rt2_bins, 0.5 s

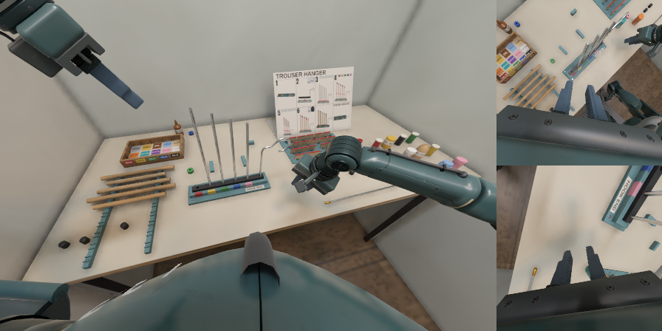R 447 -146 859, 31 18 -93, 52 79 33, 26. L 385 224 1166, 33 -28 -90, -64 -77 0, 24. Base. Head 3 46. Camera 110 4 1288, 70 3 -72, 5 -100 0

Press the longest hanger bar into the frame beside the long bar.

0 128 80 129 150 181 90 195 128 128 128 128 128 128 200 128 128 128 128 128
